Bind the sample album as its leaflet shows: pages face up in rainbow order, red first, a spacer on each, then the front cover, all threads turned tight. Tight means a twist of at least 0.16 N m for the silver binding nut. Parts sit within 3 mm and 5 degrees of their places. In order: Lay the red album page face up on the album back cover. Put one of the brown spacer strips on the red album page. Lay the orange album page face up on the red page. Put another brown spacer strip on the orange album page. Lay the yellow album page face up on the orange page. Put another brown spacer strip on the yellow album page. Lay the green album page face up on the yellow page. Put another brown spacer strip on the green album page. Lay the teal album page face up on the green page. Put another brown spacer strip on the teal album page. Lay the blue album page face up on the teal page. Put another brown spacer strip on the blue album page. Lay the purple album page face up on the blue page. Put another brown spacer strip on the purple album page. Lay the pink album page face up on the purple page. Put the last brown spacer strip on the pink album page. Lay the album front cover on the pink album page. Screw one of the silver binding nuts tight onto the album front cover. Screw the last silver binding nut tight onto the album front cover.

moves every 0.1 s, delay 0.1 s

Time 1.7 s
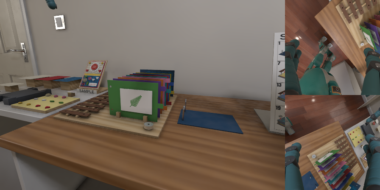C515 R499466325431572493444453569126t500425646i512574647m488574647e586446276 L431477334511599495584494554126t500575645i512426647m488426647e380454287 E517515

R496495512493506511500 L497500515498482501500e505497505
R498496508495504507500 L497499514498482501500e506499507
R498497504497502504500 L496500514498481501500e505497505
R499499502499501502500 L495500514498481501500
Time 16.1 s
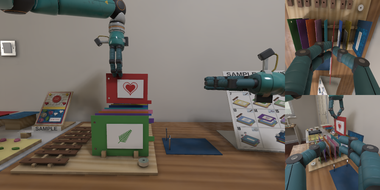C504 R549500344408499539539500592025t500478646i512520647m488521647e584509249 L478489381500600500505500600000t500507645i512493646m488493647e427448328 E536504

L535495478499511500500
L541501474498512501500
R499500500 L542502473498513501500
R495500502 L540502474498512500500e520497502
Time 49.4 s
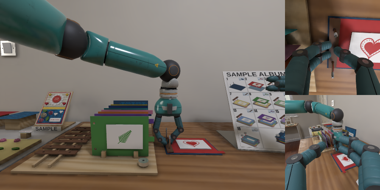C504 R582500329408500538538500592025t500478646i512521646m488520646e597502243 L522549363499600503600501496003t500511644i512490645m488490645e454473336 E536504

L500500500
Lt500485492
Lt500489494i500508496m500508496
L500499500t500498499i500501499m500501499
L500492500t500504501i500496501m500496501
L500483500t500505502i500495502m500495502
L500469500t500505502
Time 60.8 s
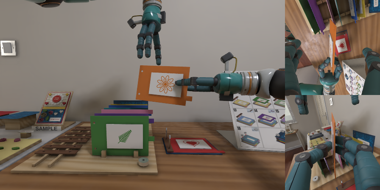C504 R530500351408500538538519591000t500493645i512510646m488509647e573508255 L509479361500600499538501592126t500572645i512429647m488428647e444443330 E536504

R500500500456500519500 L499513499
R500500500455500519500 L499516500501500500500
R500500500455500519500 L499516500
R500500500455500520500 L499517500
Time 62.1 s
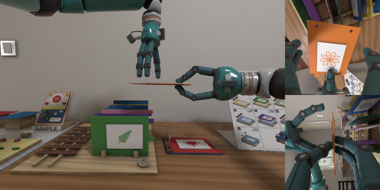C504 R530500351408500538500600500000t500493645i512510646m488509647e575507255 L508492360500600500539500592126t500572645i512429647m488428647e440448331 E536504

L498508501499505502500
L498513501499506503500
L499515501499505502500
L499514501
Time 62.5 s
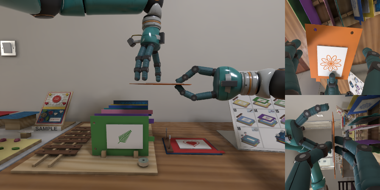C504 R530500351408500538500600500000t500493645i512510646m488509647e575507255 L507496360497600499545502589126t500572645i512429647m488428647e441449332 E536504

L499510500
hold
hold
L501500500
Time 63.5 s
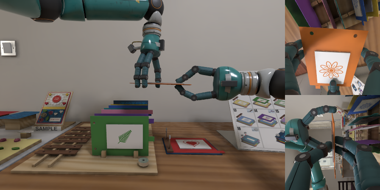C504 R530500351408500538500600500000t500493645i512510646m488509647e575507255 L507500360497600499546503589112t500565645i512436647m488436646e440451332 E536504

Lt500471503i500524504m500524504
Lt500471502
Lt500469501i500524502m500524502
hold
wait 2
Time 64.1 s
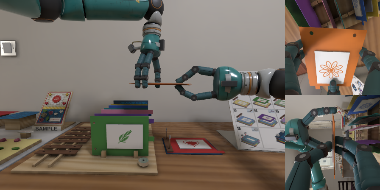C504 R530500351408500538500600500000t500493645i512510646m488509647e575507255 L507500360497600499546503589109t500564647i512438648m488438648e440451332 E536504

Rt500506498i500495498m500495498
Rt500501500i500499500m500499500
Rt500499500i500502500m500502500
Rt500497500i500503500m500503500
Rt500496499i500504499m500504499
Rt500491500i500507500m500507500
Rt500489500i500510500m500509500
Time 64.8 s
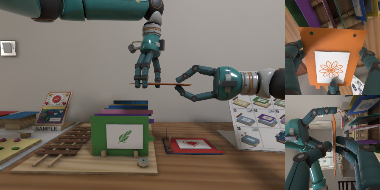C504 R530500351408500538500600500007t500488645i512514646m488513646e575507255 L507500360497600499546503589109t500564647i512438648m488438648e440451332 E536504

Rt500491500i500506500
Ri500503500
hold
R504500498 L498500501
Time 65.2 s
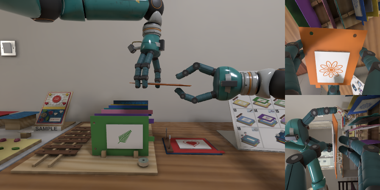C504 R530500351408500538500600500025t500478645i512521646m488521647e575507255 L507500360497600499546503589109t500564647i512438648m488438648e440451332 E536504

R510500496 L496500502
R518500492501500500500 L492500503
R526500489504500499500 L487499505
R528500489508500497500e517501490 L488493509500499500500
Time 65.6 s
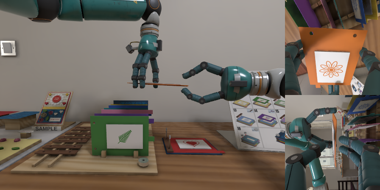C504 R538500348408500539501600502025t500478645i512521646m488521647e579508252 L504500362497600499546503589109t500564647i512438648m488438648e438451332 E536504

R523500491512500495500 L497481514500496500500
R518500493515500493500 L506484518500492500500
R517500493516500493500 L512501521500489499500
R517500493517500493500 L517521517501488499500
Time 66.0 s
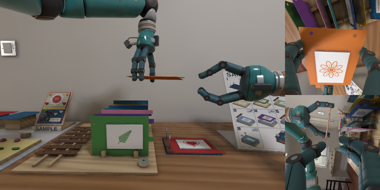C504 R546500345408500539509598520025t500478645i512521646m488521647e583508250 L505495368497600498539503592109t500564647i512438648m488438648e441450332 E536504

R516500494517500493500 L525535508501489500500
R516500494516500493500 L532540500501490500500
R518500493516500493500 L534542494501491499500e523514503
R517500493516500493500 L533542490501491499500
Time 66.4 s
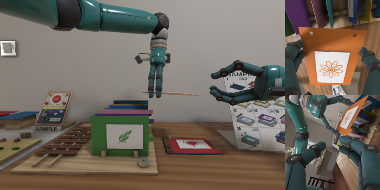C504 R553500342408500539518588544025t500478645i512521646m488521647e586509248 L516510371498600499523501597109t500564647i512438648m488438648e451456334 E536504

R516500493516500493500 L533541487501491499500
R517501494516500493500 L532541487500491499500
R517501494516500493500 L531538488500491499500
R517500493516500493500 L524532491501493499500
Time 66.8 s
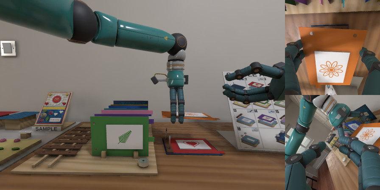C504 R561501339408500539527572564025t500478645i512521646m488521647e589508247 L530529365499600499510501600109t500564647i512438648m488438648e461463334 E536504

R517500493516500493500 L513523494501496499500
R517500493517500493500 L505514498
R516500494517500493500 L501506500
R516500494516500493500
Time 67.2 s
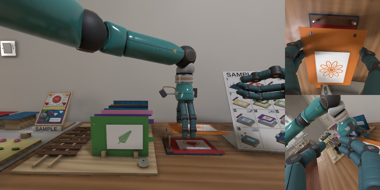C504 R569501335408500539534547581025t500478645i512521646m488521647e592507245 L536538363500600500504500600109t500564647i512438648m488438648e467469334 E536504

R517500493516500493500
R517500493516500493500
R517500494516500493500
R516500494516500493500
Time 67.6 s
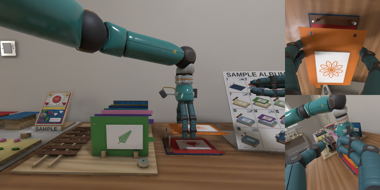C504 R576501333408500539538525589025t500478645i512521646m488521647e594505244 L536538363500600500504500600109t500564647i512438648m488438648e467469334 E536504

R515500494515500494500
R513500494512500495500
R508500496508500496500
R504500498505500498500
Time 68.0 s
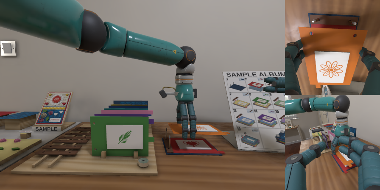C504 R582501330408500539539503592025t500478645i512521646m488521647e596502244 L536538363500600500504500600109t500564647i512438648m488438648e467469334 E536504

R502500500502500499500
hold
hold
hold
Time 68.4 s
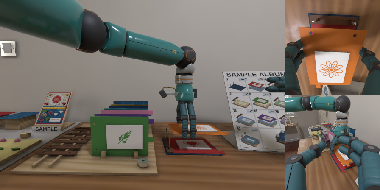C504 R582501330408500539539500592025t500478645i512521646m488521647e596501244 L536538363500600500504500600109t500564647i512438648m488438648e467469334 E536504

L494502500500499499500
L488504501500499498500
L488506502
L492507501500500499500
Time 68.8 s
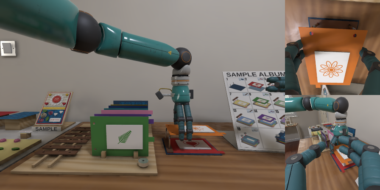C504 R582501330408500539539500592025t500478645i512521646m488521647e596501244 L532539364502600500503500600109t500564647i512438648m488438648e463469334 E536504

L497507500
L499507500
L500506500
L500506500
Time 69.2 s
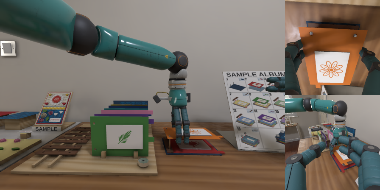C504 R582501330408500539539500592025t500478645i512521646m488521647e596501244 L531542364502600500503500600109t500564647i512438648m488438648e461471335 E536504

L500505500
L500505500
hold
L500501500
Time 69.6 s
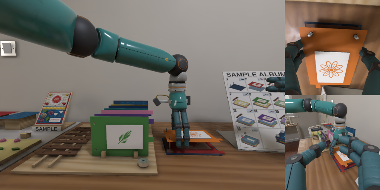C504 R582501330408500539539500592025t500478645i512521646m488521647e596501244 L531544364502600500503500600109t500564647i512438648m488438648e461472335 E536504

hold
hold
L500507500
L500513500
L500514500
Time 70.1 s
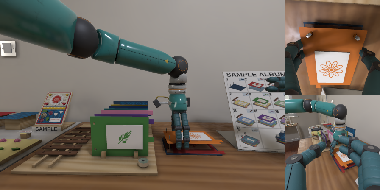C504 R582501330408500539539500592025t500478645i512521646m488521647e596501244 L531546364502600500503500600109t500564647i512438648m488438648e462472335 E536504

L500511501
L500507500
hold
hold
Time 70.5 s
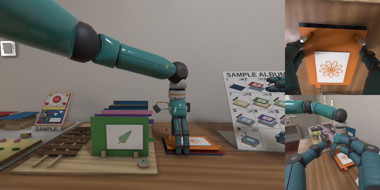C504 R582501330408500539539500592025t500478645i512521646m488521647e596501244 L531550364502600500503500600109t500563647i512437648m488437648e462475335 E536504

L500502500
Lt500477501i500518502m500518502
Lt500492501i500506501m500506501
Lt500501500i500499500m500499500
Lt500502500i500498500m500498500
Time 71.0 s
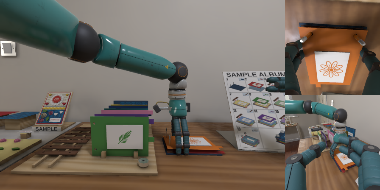C504 R582501330408500539539500592025t500478645i512521646m488521647e596501244 L531550364502600500503500600110t500564646i512437647m488437647e462475335 E536504

Lt500503501i500497501m500497501
Lt500503501i500496501m500496501
Lt500505500i500495500m500495500
Li500495499m500496499
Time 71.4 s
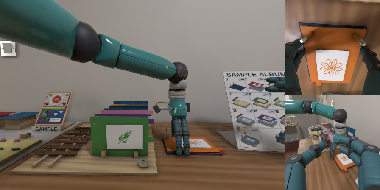C504 R582501330408500539539500592025t500478645i512521646m488521647e596501244 L531550364502600500503500600120t500569647i512431648m488431648e462475335 E536504

L500499500t500502499i500496499m500499499
L500493500t500501499i500496499
L500485500i500501499
L500474500i500502500
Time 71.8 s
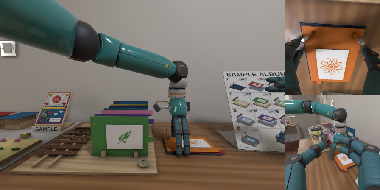C504 R582501330408500539539500592025t500478645i512521646m488521647e596501244 L531548364502600500503500600126t500572646i512427647m488430647e462474335 E536504

L500466500i500502500
L500470500
L500481499500500500500
L500491500
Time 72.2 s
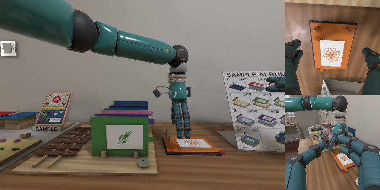C504 R582501330408500539539500592025t500478645i512521646m488521647e596501244 L531535364502600501503499600125t500572646i512429647m488430647e461468335 E536504

hold
hold
hold
L498494499t500492500i500509500m500508500
L494486498t500488500i500512500m500512500
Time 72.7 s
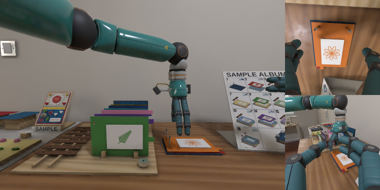C504 R582501330408500539539500592025t500478645i512521646m488521647e596501244 L531534364502600500503499600125t500572646i512429647m488430647e461467335 E536504

L487475497t500489500i500511500m500511500
L478468495t500493500i500511500m500511500
L470466493t500495500i500511500m500511500
L463469491t500495500i500511500m500511500e461479496
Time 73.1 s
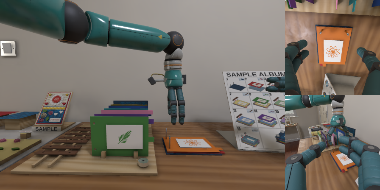C504 R582501330408500539539500592025t500478645i512521646m488521647e596501244 L524523362503600501503499600096t500558646i512445647m488445647e450460335 E536504

L458475490500500501500t500494500i500511500m500511500
L454482489t500492500i500512500m500511500
L452490489t500491500i500512500m500511500
L451496489t500491500i500512500m500512500
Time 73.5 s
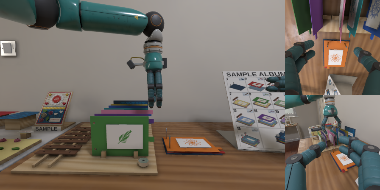C504 R582501330408500539539500592025t500478645i512521646m488521647e597501244 L508513358502600501503499600078t500552646i512457647m488457647e435455332 E536504

L451499489499500501500t500491500i500512500m500512500
L451500489t500492500i500512500m500512500
L451500488t500490500i500512500m500512500
L450500488500500501500t500488500i500506500m500506500
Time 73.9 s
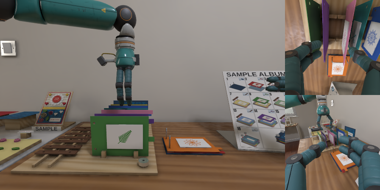C504 R582501330408500539539500592025t500478645i512521646m488521647e597501244 L486512353502600500503499600052t500541646i512472647m488471647e415453324 E536504

L450503489t500488500i500504500m500505500
L451506489t500487500
L453513489t500494498i500507498m500507498
L456520490500500501500t500496500i500501500m500501500
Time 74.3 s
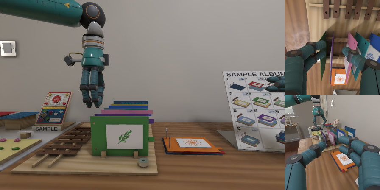C504 R582501330408500539539500592025t500478645i512521646m488521647e597501244 L464514348501600501503499600031t500527646i512479647m488479647e397450311 E536504

L460528491t500498500m500499500
L464533492500499501500
L471537494e490501486
L478537496t500499500
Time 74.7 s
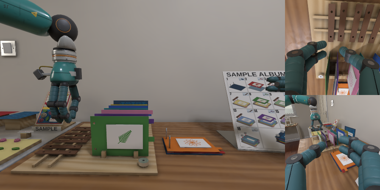C504 R582500330408500539539500592025t500478645i512521646m488521647e597502244 L445527343501600500502500600025t500522646i512480647m488480647e387449298 E536504

L487528498
L494518499500500501500
L499509499
L500503500
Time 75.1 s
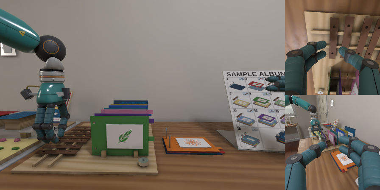C504 R582500330408500539539500592025t500478645i512521646m488521647e597502244 L440537342500600500502500600025t500522646i512480647m488479647e387449298 E536504

hold
hold
L500503500
L500508499
L499514499
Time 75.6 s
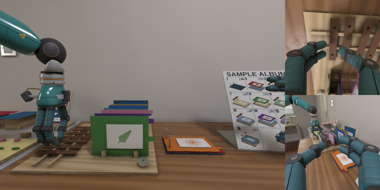C504 R582500330408500539539500592025t500478645i512521646m488521647e597502244 L440539342500600500502500600025t500522646i512480647m488479647e387449298 E536504

L499517499500501500500
L499515500
L500510500
L500505500
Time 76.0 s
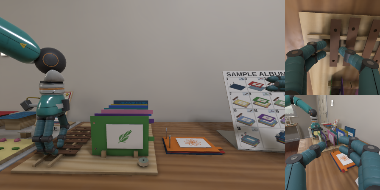C504 R582500330408500539539500592025t500478645i512521646m488521647e597502244 L439545341500600500503500600025t500521646i512480647m488479647e388450301 E536504

hold
hold
hold
hold
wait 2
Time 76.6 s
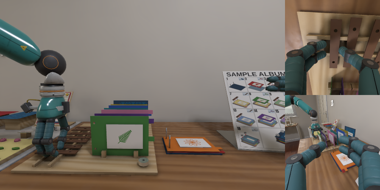C504 R582500330408500539539500592025t500478645i512521646m488521647e597502244 L440546341500600500503500600024t500521646i512480647m488480646e388450301 E536504

hold
Lm500499501
hold
Lt500495500i500505500m500504501
hold
Lt500495500i500506500
Lt500495500i500506500m500505500
